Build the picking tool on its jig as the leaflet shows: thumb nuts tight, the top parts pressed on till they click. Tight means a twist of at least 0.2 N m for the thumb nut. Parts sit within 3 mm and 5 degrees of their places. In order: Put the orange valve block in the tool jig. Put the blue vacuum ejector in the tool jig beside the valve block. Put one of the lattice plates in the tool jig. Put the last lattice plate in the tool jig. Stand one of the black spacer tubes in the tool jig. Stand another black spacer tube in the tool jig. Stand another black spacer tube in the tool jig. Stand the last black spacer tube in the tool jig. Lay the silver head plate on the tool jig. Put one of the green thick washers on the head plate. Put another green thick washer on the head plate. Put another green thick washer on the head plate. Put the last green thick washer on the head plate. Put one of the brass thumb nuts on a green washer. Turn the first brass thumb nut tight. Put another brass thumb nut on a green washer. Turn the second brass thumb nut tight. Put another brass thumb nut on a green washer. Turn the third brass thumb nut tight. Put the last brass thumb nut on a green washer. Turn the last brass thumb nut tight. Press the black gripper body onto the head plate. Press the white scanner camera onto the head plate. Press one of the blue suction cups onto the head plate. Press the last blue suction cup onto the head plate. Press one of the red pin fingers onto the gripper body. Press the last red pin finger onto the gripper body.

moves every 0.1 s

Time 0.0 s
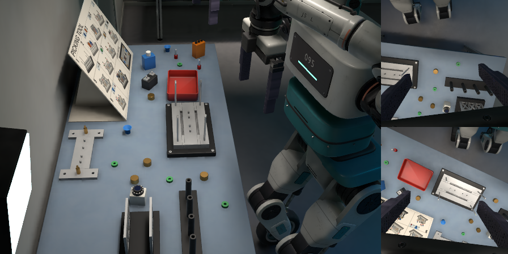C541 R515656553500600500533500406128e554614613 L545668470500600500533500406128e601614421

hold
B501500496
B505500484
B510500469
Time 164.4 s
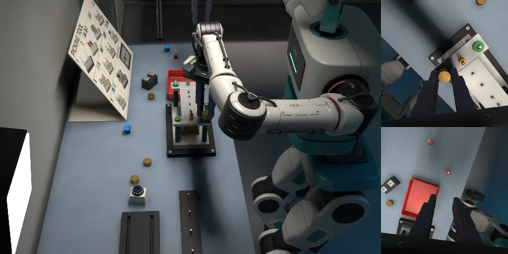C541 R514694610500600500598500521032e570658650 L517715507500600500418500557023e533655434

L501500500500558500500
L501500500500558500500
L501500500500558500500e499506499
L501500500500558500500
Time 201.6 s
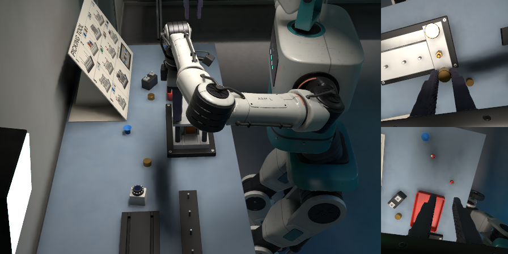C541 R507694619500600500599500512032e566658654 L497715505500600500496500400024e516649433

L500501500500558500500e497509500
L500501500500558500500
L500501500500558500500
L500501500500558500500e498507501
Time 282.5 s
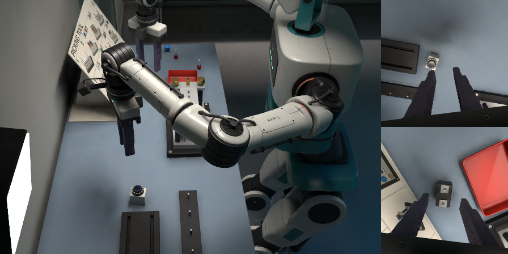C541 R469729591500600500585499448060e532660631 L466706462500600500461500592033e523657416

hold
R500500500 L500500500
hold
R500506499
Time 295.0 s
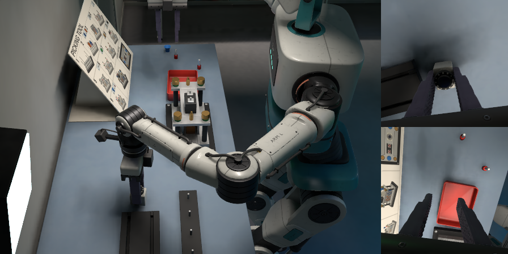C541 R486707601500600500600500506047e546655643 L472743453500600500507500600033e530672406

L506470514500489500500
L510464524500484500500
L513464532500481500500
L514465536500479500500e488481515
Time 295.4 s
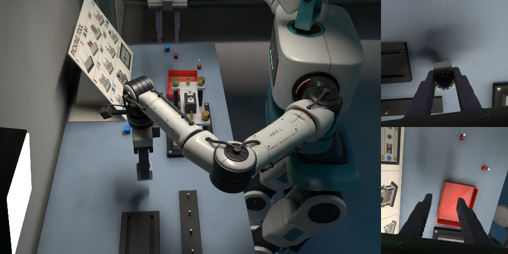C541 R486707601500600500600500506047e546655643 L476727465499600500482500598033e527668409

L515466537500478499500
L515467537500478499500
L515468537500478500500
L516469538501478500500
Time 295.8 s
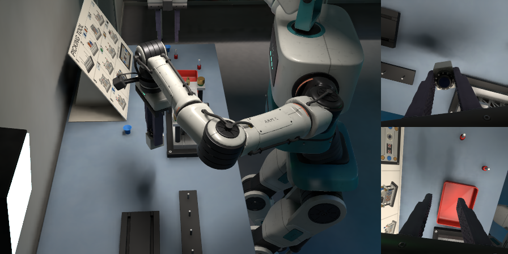C541 R486707600500600500600500506047e546655643 L482714480500600499454500589033e522659417

L516470539501478500500
L516472540500478500500e489478528
L516473541500478499500e490476531
L517474542500478499500
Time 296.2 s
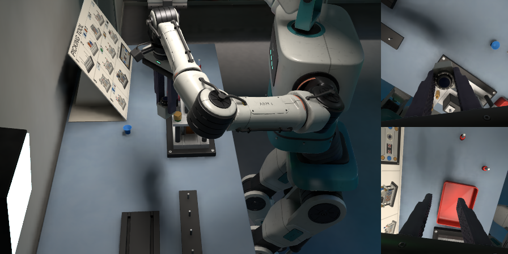C541 R486707601500600500600500506047e546655643 L490700500500600499424501565033e517650430

L517476542501478500500
L518479543501478501500
L518482545500478500500e498479538
L519490546500478500500e499481540
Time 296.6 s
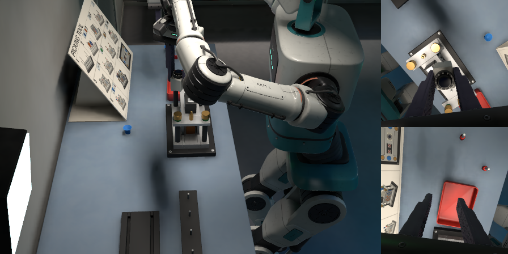C541 R486707600500600500600500506047e546655643 L498691520500600499406500535033e514641446

L519499546501478500500e500487538
L516516539501478500500
L512531530501479500500
L507534518501482500500
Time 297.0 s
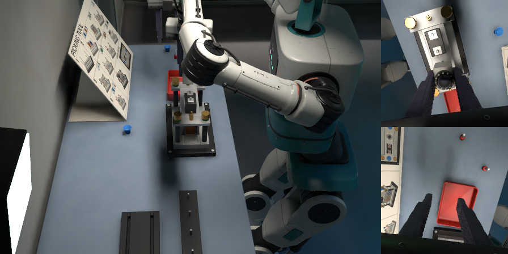C541 R486707601500600500600500506047e546655643 L505700536500600499400500504033e513639461

L503530507501486500500
L500517502501492500500
L500505500
hold
hold
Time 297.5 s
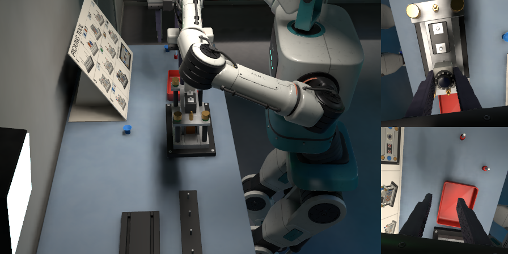C541 R486707601500600500600500506047e546655643 L505706536500600500400500493033e512642461

hold
hold
hold
L499499500
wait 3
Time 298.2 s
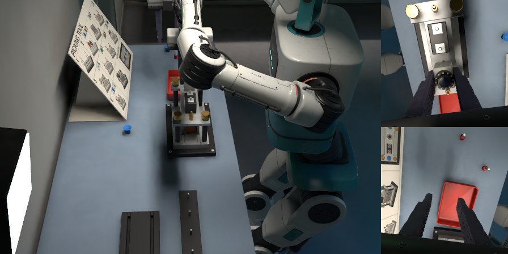C541 R486707601500600500600500506047e546655643 L505706536500600500400500493033e512642462

L500508499
L500515499
L500515499e498504500
L500512500e499502501
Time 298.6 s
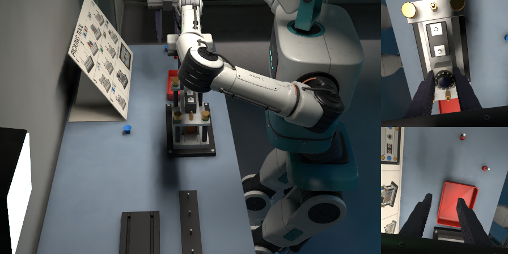C541 R486707600500600500600500506047e546655643 L505712536500600500400500493033e511644461

L500510500
L500509500
L500510500
L500513500
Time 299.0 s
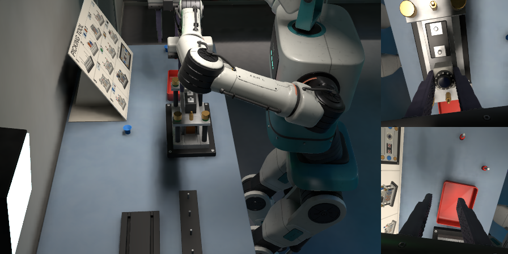C541 R486706600500600500600500506047e546655643 L505713536500600500400500493033e511645461

L500513500
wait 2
L500505500
L500499500
L500498500
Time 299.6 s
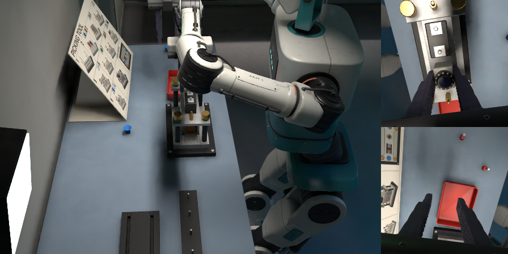C541 R486707601500600500600500506047e546655643 L505713536500600500400500493033e511645461

hold
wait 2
L500498500500500500515
hold
hold
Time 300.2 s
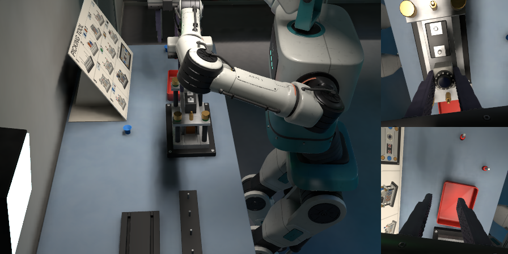C541 R486707601500600500600500506047e546655643 L505713536500600500400500493033e511645461

hold
hold
hold
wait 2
L500498500
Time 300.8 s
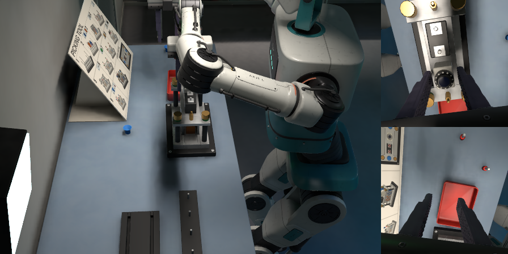C541 R486707601500600500600500506047e546655643 L505713536500600500400500493048e511645461

L500484500
L498469499
L491463497e507484502
L480468495e506487503
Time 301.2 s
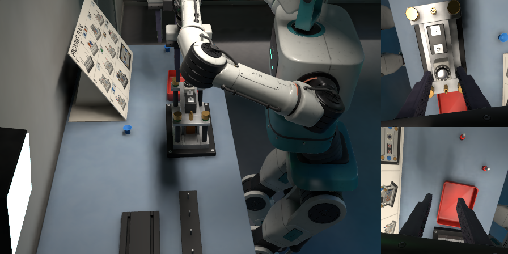C541 R486707601500600500600500506047e546655643 L503701536500600500400500493048e513640461

L468489493e500500502
L460512491e494512501
L458526490e492517500
L461530491
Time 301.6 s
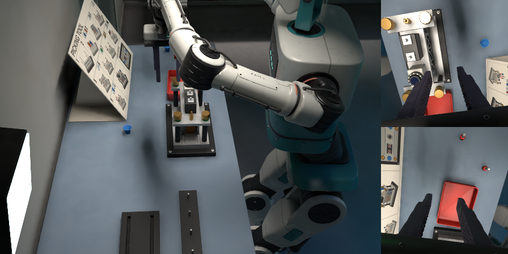C541 R486707600500600500600500506047e546655643 L487703532501600500400501493048e511643461

L463532491
L463534492
L464535492
L466536492
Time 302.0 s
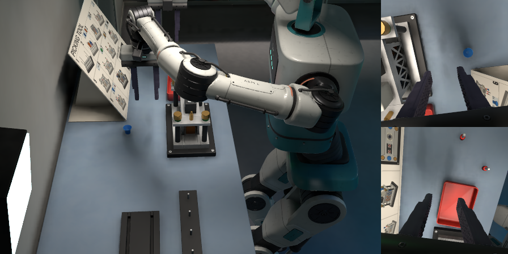C541 R486707601500600500600500506047e546655643 L473716529501600500400501493048e508653463

L467537493e495520512
L469537494
L475532495
L483525496
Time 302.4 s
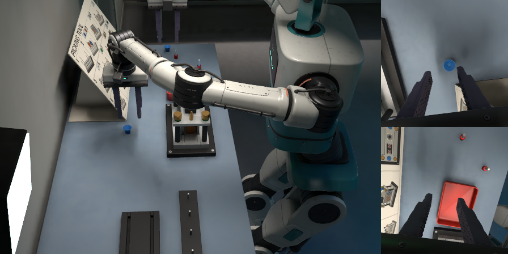C541 R486707601500600500600500506047e546655643 L458734525501600500400501493048e507663468

L491514499
hold
hold
hold
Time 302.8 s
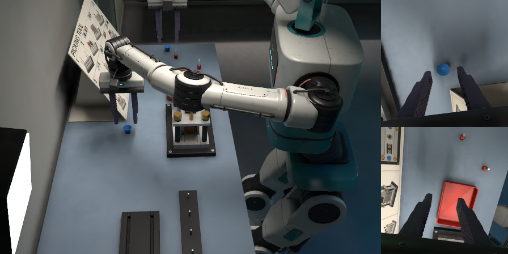C541 R486707601500600500600500506047e546655643 L455737525500600500400500494048e506665470

L501509499
L502518498
L502520498
L500515499
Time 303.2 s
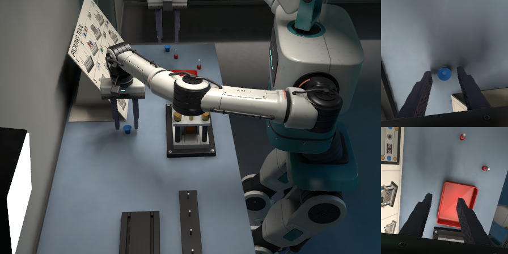C541 R486707600500600500600500506047e546655643 L456743524500600500400500493048e506668468

L500509500
hold
hold
L500500500500500500460
L500500500500500500460
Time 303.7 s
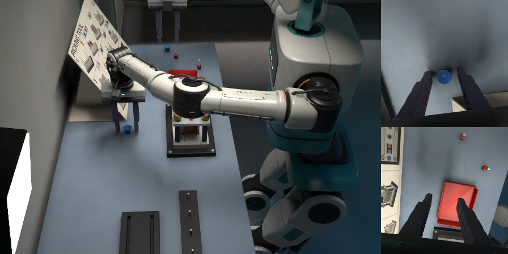C541 R486707601500600500600500506047e546655643 L456745524500600500400500493048e506670469

L500500500500500500460
hold
L500500500500500500471
hold
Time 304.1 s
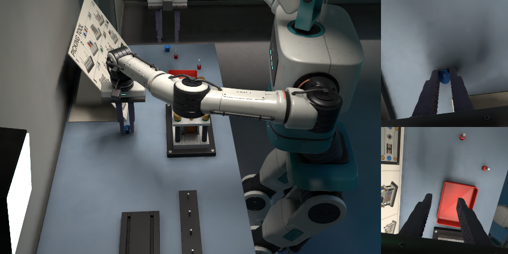C541 R486707601500600500600500506047e546655643 L456745524500600500400500493018e506670469

hold
hold
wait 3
L503482499e500487497
L507463498e501476492
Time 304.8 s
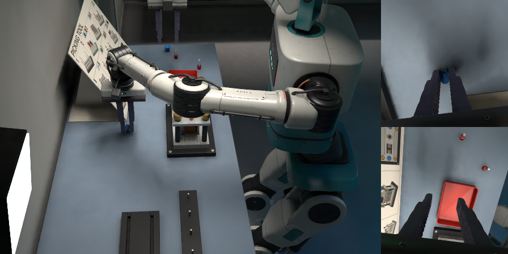C541 R486707601500600500600500506047e546655643 L456743524500600500400500493016e506667468

L515455495e502473484
L524455491e503473477
L531458488e506473471
L536461487
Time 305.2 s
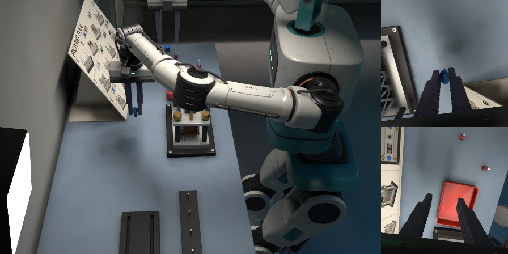C541 R486707601500600500600500506047e546655643 L466723521499600500400499493016e508655457

L540465486
L542468485
L543471484
L545474483e513482475
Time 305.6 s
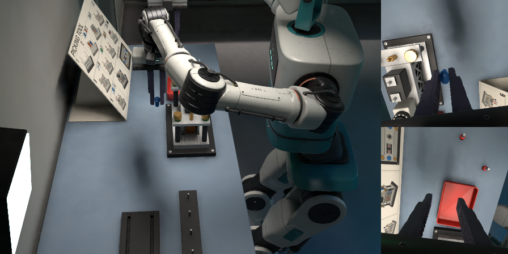C541 R486707601500600500600500506047e546655643 L484708514499600501400499493016e513647444

L547478483
L547483483
L539496486
L528506490
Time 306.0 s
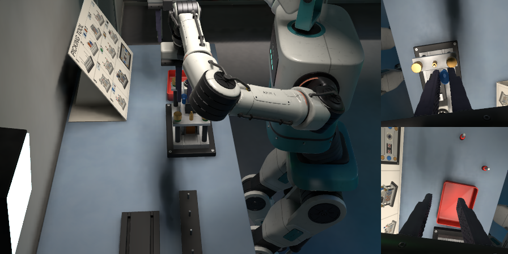C541 R486707600500600500600500506047e546655643 L503702507499600500400499493016e518642433

L515506495
hold
hold
L500501500
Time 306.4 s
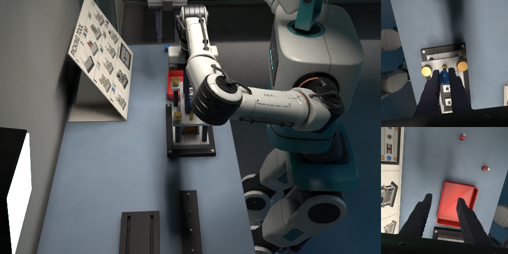C541 R486707601500600500600500506047e546655643 L507703506500600500400500493016e519642432

L500502500
L500508500
L500514500e499502500
L500514500
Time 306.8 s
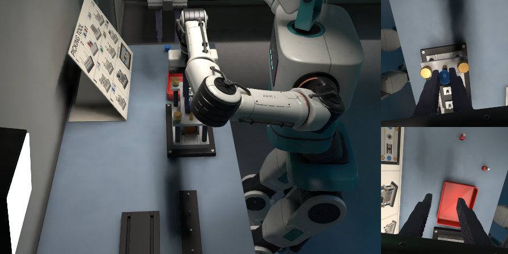C541 R486707601500600500600500506047e546655643 L507707506500600500400500493019e518643432

L500511500
L500509500
L500508500
L500510500
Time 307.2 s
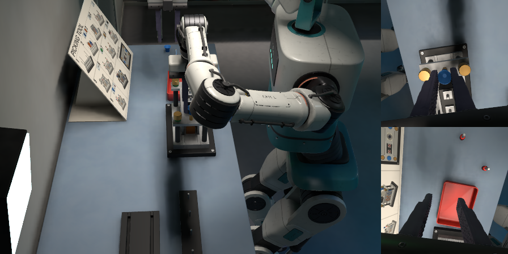C541 R486707600500600500600500506047e546655643 L507710506500600500400500493024e518645431

L500513500
L500513500
hold
hold
L500506500
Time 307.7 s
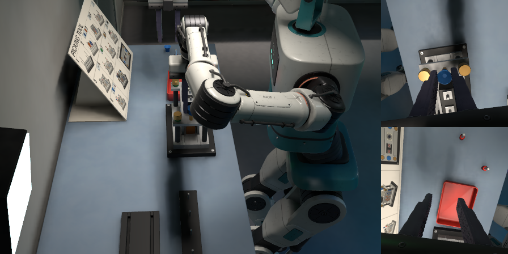C541 R486707600500600500600500506047e546655643 L507710506499600500400499493025e518645431

L500500500
L500498500
hold
hold
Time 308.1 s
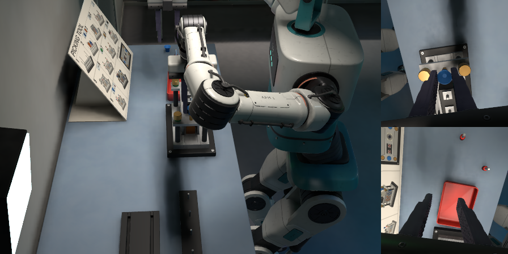C541 R486707601500600500600500506047e546655643 L507710506501600500400501493025e518645431

hold
L500500500500500500500
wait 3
L500500500500500500512
hold
hold
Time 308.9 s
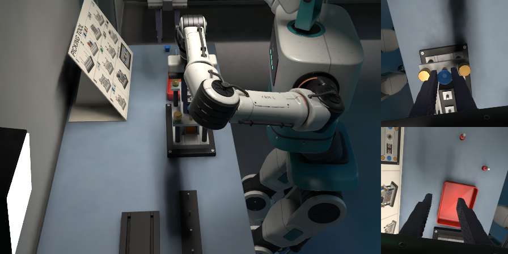C541 R486707601500600500600500506047e546655643 L507710506501600500400501493025e518645431

hold
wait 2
R500501501500500500503 L500499499
R500506512 L501488494
R499513525 L502476487500500501500
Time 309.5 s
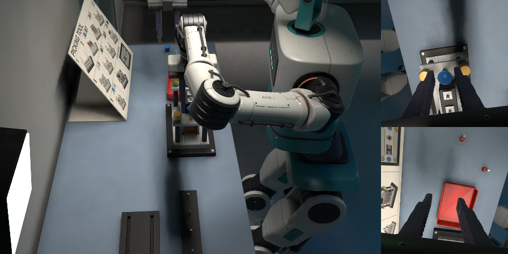C541 R486708603500600500600500506047e547656644 L507708505501600500400501493037e518644430

R498519536 L504478472
R498523541 L506489455
R498523542 L506497447e528510456
R498524543 L507500446e531512459
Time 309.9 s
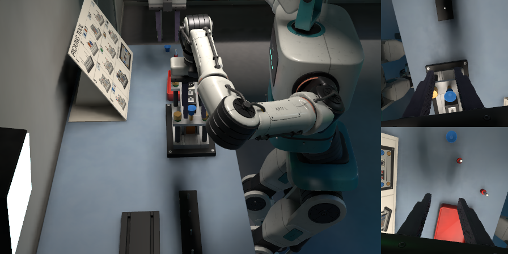C541 R485716618500600499600500506050e553661649 L509701490499600501400499493037e528646415

R498525544 L507502447e534516460
R497525543 L507504447e536519463
R497525542 L507505446e538520467
R498525540 L507507447
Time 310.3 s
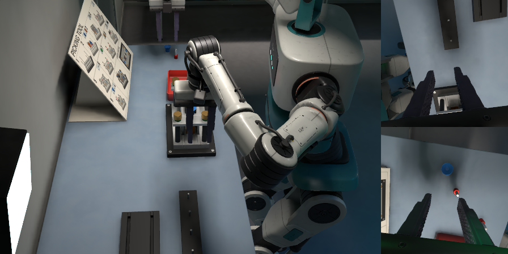C541 R484728639500600499600500507050e557666652 L513703463499600501400500493037e545654398

R499524534 L506509455
R499521525 L504510465
R499513514 L502508480
L501504493
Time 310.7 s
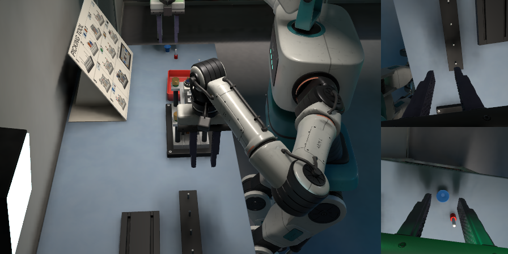C541 R484737650500600499600500506050e558669653 L515706449500600501400500493037e557662390

hold
hold
hold
hold
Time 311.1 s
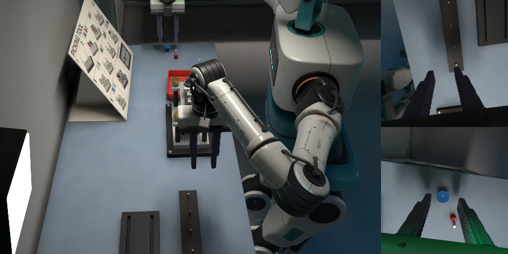C541 R483737651500600500600500506050e559669653 L515707448500600500400500493037e557662390

R499509500
R498518500
R498520500
R499516500e499502499
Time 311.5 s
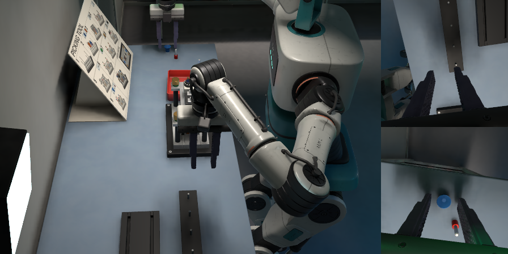C541 R483744651500600500600500506050e558671652 L515707448500600500400500493037e557662390

R500508500e500500500
R500502500e500500500 L500500500
Re500499500
R500500500500500500460
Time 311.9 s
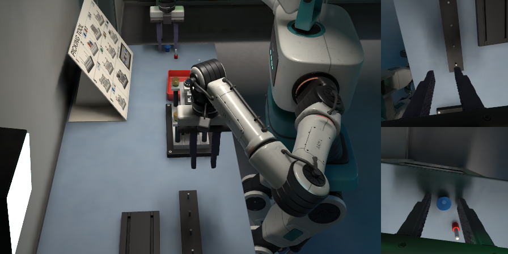C541 R483745651500600500600500506050e558671652 L515707448500600500400500493037e557662390

R500500499500500500460
R500500499500500500460
R500500500500500500462
hold
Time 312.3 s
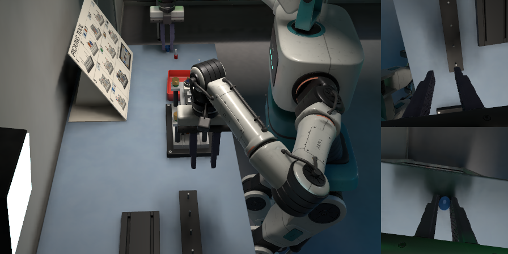C541 R483745651500600500600500506019e558671652 L515707448500600500400500493037e557662390

hold
hold
hold
R501484496
R502468490
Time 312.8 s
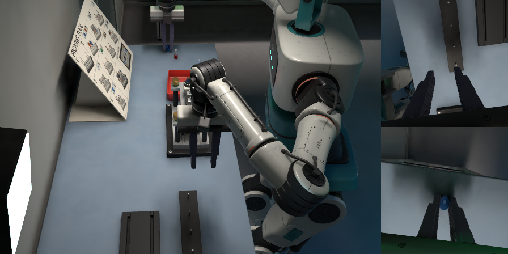C541 R483743650500600500600500506017e558670652 L514707448500600500400500493037e557662390

R504463479
R507466468
R509470462
R509473458
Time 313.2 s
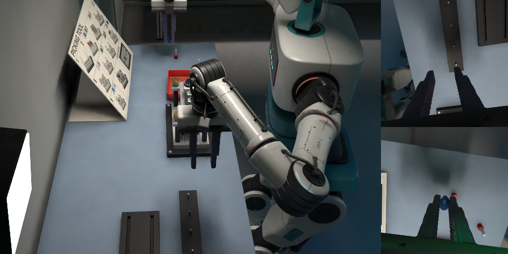C541 R486727637499600500600501506017e559666653 L515707448500600500400500493037e557662390

R509477455e494490496
R510480454e493488495
R510481454
R510482454
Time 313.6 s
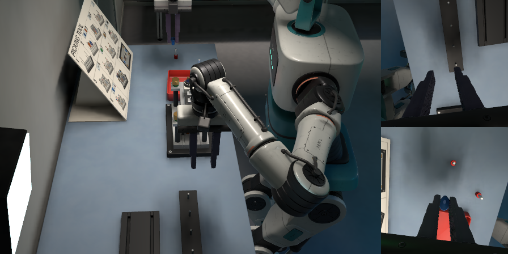C541 R490718617499600501600501506017e556661651 L515707448500600500400500493037e557662390

R509484453
R510485452
R510486452e482486485
R510487452
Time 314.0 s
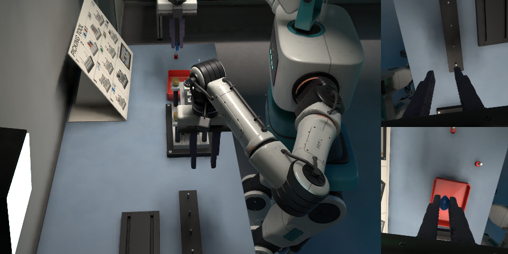C541 R494711596500600501600500506017e549657645 L515707448500600500400500493037e557662390

R510488452
R510488452
R510489451
R510490451e479485473
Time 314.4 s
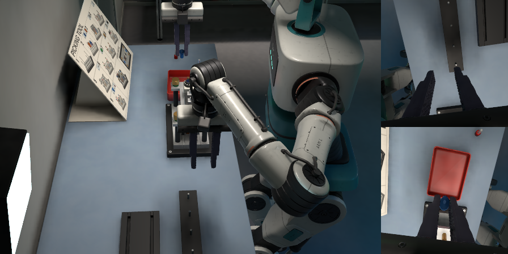C541 R498706577500600500600500506017e540651636 L515707448500600500400500493037e557662390

R510492451e480485471
R510493453e481488470
R509497460e484492473
R506500470e489495480
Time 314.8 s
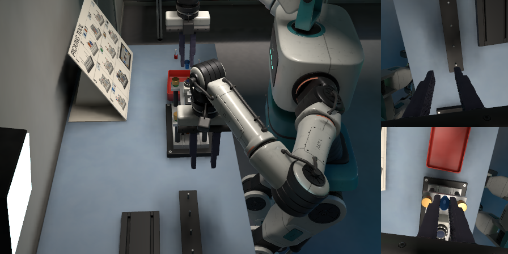C541 R503703554500600501600500506017e531646623 L515707448500600500400500493037e557662390

R503501484
hold
hold
hold
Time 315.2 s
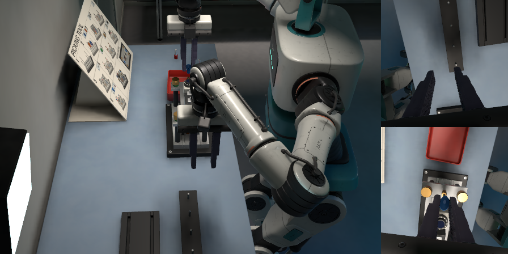C541 R504703550500600500600500506017e530645620 L515707448500600500400500493037e557662390

R499508500
R499516500
R499516501
R499512501
